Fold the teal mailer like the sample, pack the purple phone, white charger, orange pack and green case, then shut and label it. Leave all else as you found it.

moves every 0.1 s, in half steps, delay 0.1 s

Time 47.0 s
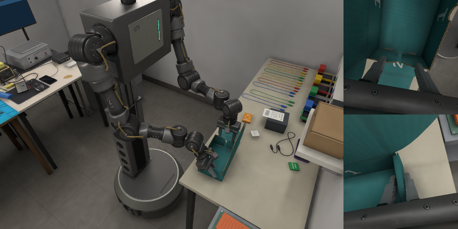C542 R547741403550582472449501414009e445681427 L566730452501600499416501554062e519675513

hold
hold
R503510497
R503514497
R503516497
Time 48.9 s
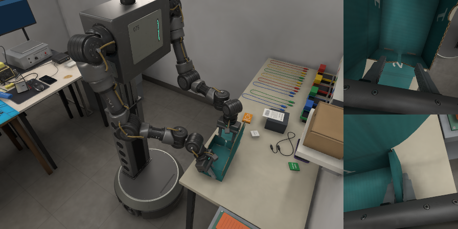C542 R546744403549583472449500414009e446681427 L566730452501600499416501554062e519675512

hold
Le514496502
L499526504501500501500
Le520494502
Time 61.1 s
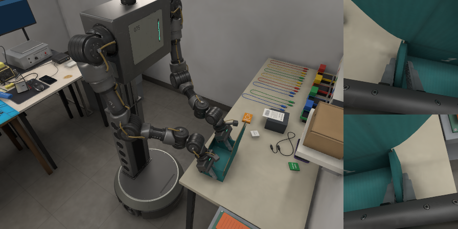C542 R547744402548583472450500414009e447681427 L575742445549582470448499414018e507681524

hold
hold
hold
hold
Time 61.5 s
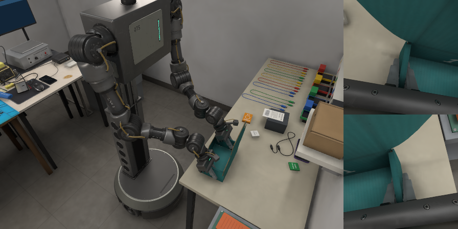C542 R547744402548583471449500414009e447681427 L575742446550582470449500414009e507681524

L501508499
L501510499
L501512499
L501516499
L501522499
L501528499
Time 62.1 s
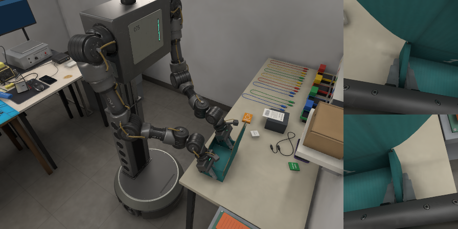C542 R547744402548583471449500414009e447680427 L575742446550582470449500414009e507681524

L501534499
L501540499
hold
L501538499503500503509
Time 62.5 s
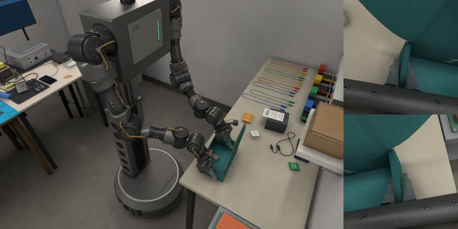C542 R547744402548583471449500414009e448680427 L575742446550581470449500414009e507681524

hold
hold
L504526498499500501500
hold
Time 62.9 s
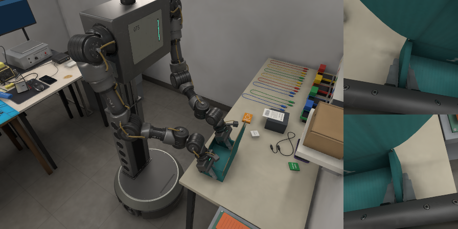C542 R547744402548583472449500414009e447680427 L575744446548583472449500414010e507681523

hold
R506504497500500500500 L506504497500500500500
hold
hold
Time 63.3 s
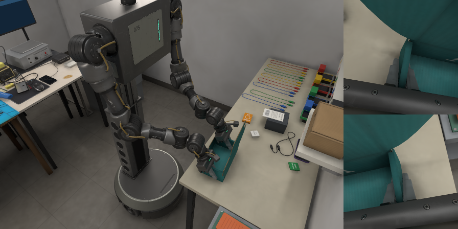C542 R548744402548583472449500414009e447681427 L575744446547583472449500414010e507681523

hold
hold
R500500500500500500500 L500500500500500500500
hold
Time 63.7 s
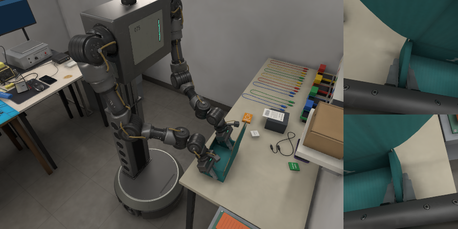C542 R548744402548583472449500414009e447680427 L576744446547583471449500414010e508681523

hold
hold
R500502500500500500520 L500502500500500500520
hold
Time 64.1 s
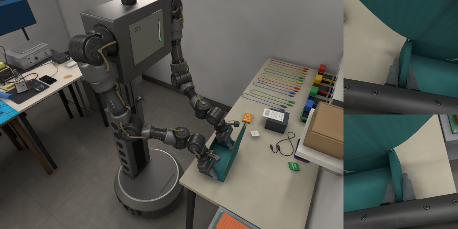C542 R548743402548583472449500414009e447680427 L576743446547583472449500414010e508681523

hold
hold
R500498500499500499500 L500500500499500499500
R497486503496500496500 L499492501498500496500
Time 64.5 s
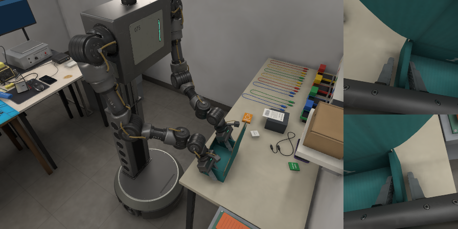C542 R548743402547584472449500414029e447680427 L576744446547583472449500414030e508681523

R493468504 L497478503498500496500
R492436506 L496446502
R490410505 L494418503499502499500
R482406502501498499500 L496406507497502500500
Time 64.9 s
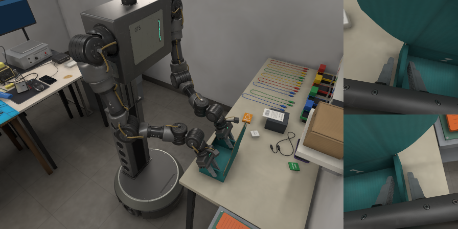C542 R547733403549582471449499414029e444681426 L575735446549582471449500414030e507681525

R465418500503498497500 L494412519496502502500
R428450495501502499500 L486440553500502503500
R392480492 L479470590504502507500
R377494491500504500500 L474488610509502508500
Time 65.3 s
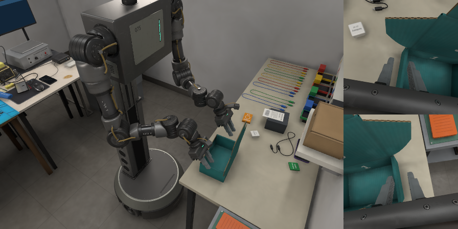C542 R535719402550582472449501414029e435682421 L572720455547583469447498415030e509682533

R377494491500504500500 L473492614509502508500
R379496491499504501500e393486463 L474494615509500508500
R386498490499504501500e401478459 L476496614510500507500
R406498489499504501500e418478473 L477496610509500508500
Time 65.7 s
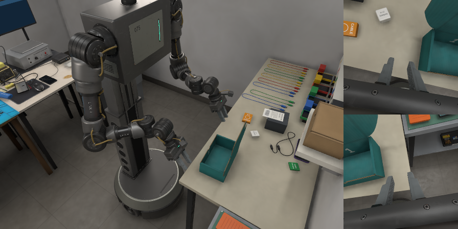C542 R508717401549582470447501415029e411681414 L567717479541587474447500415030e506683553

R430498492499504501500e443482488 L478496603506502508500
R460500496e470490494 L482496584504502507500
R484502496 L485500566503502506500
L494504538
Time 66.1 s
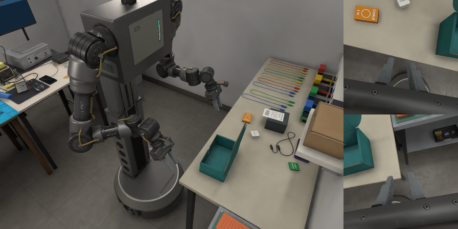C542 R495717399548582469445500416029e397677410 L562716499536590476445500416030e486683558

hold
hold
hold
hold
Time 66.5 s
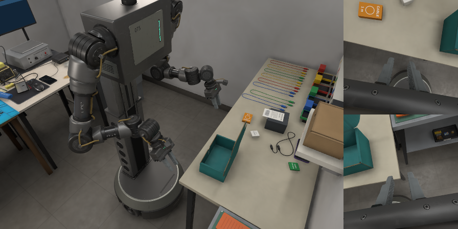C542 R496717399548582469445500416029e397677410 L562716502535591477445500417030e477682550

hold
R499500499 L497498497
R497500500 L496498499
hold
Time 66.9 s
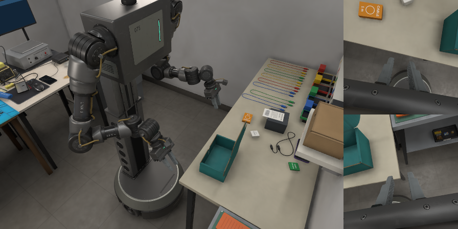C542 R496717399548582469445500416029e397677410 L561716502535591477445500417030e477682552

hold
hold
hold
B500500499
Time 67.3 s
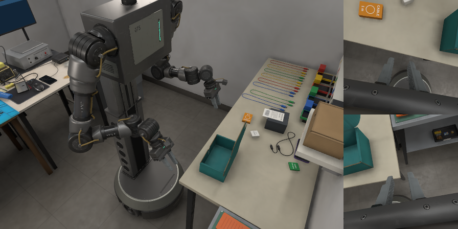C542 R495717399548582469445500416029e397677410 L561716502535591477445500417030e478682553

B500500496
B501500491
B502500485
B502500480
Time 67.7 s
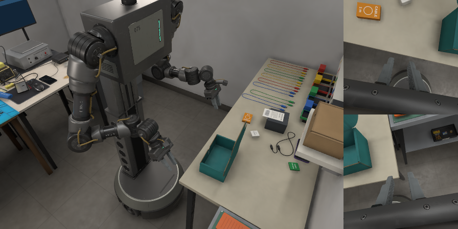C542 R494717398547582468444500417029e396677411 L561716500535591476443500418030e478682552

R499500499 L500500497 B502500475
B502500470
B503500465
B503500460
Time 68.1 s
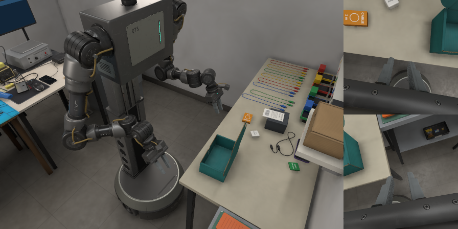C542 R486717394544582464437500422029e390677414 L562716490533591473437500422030e483682549

B504500455
B504500451
R498500499 B505500448
B505500443
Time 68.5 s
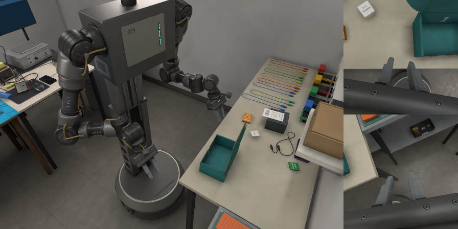C542 R472717388539582458427500432029e381677421 L561716472529591469427500432030e491682543

B505500439
L501500498 B505500435
B506500432
B506500429
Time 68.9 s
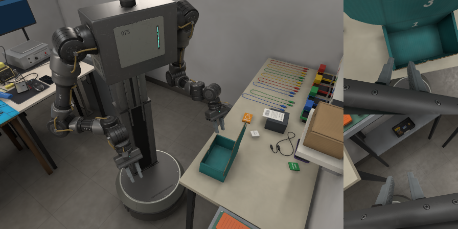C542 R452717383530582452415500447029e369677432 L555716449522591464415500447030e500682532

R500500500500502500500 L498500499 B507500427
B507500423
R500500500 B507499420
B507499419
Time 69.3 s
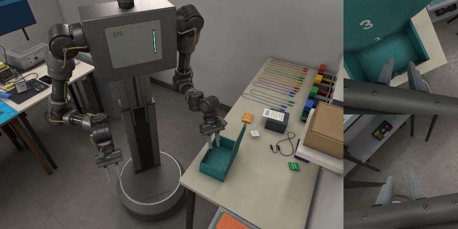C542 R428717382518582446405500468029e359678449 L543716423513591460405500468030e509682517

B507499417
B507499416
B507499415
B508499414
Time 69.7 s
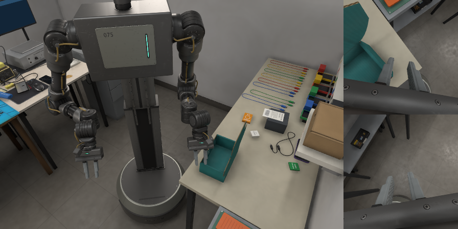C542 R402717388504582443400500493029e351677470 L523716399503591458400500492030e514682498

B508499414
B507499413
B507499415
B507499414
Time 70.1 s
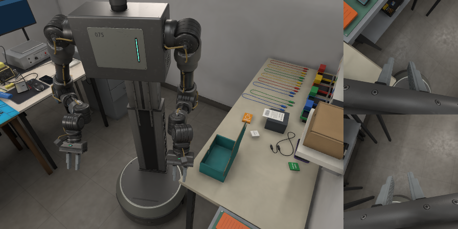C542 R377717400489582444402500519029e349677492 L497716379492591459402500519030e513682478

B507499416
B507499418
B507499419
B507499422
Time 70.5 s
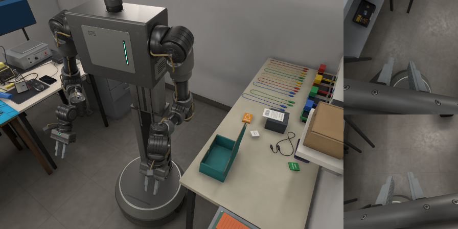C542 R356717418475582449410500543029e353677515 L467716368482591462410500543030e508682458

B507499423
B506499426
B506499429
B506499432
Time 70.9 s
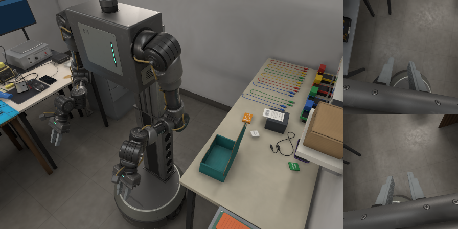C542 R342717439464582456422500563029e362677533 L438716364474591467422500563030e499682442

B505499435
B505499439
R500500500 B505499442
B504499446
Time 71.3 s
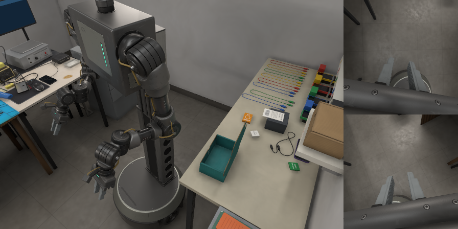C542 R334717458456582464436500577029e372677547 L414716366468591473436500577030e489682431

B504499451
B504499455
B503499460
L501500498 B502499464
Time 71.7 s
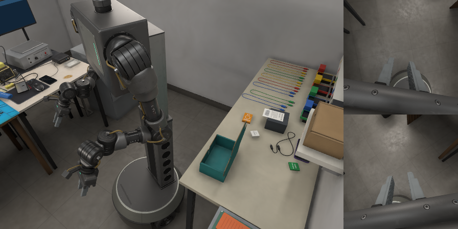C542 R331717473451582470448500585029e382677556 L396716370464591478447500585030e479682424

B502499469
R501500498 L502498501 B502499474
R501500498 B502499479
B501499484
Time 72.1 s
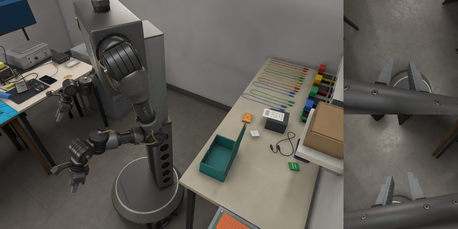C542 R330717483449582475456500590029e389678561 L386716374462591481455500589030e473682420

R500500498500498500500 B501500490
L502500500
B497500501
B491499506
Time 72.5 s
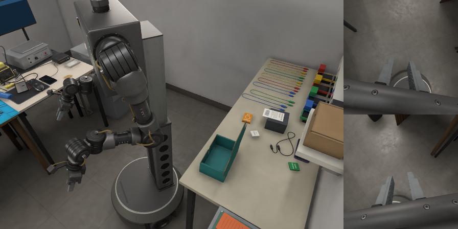C542 R330717485448582476457500590029e391677563 L384716376462591482458500591030e470682419

B484499511
B476499515
B469499518
B462499522
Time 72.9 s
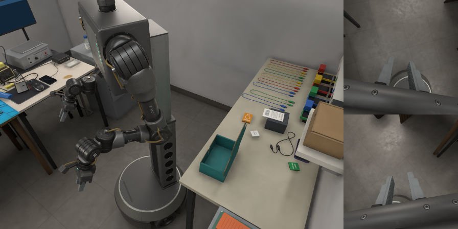C542 R337717482450582473452500588029e393677564 L396716376463591480453500588030e479682424

L502498501 B456499528
B450499533
B444498539
R502498501 L504498501 B440498543
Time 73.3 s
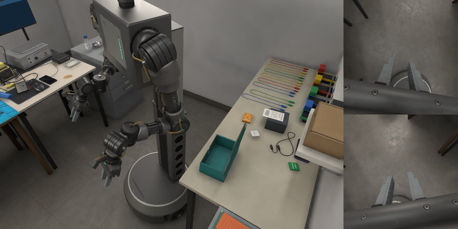C542 R355717481453582468444500583029e401677568 L424716381465591477444500583030e500682437

L506498502 B437498546
R502498501 B434498548
B430497552
B431497553
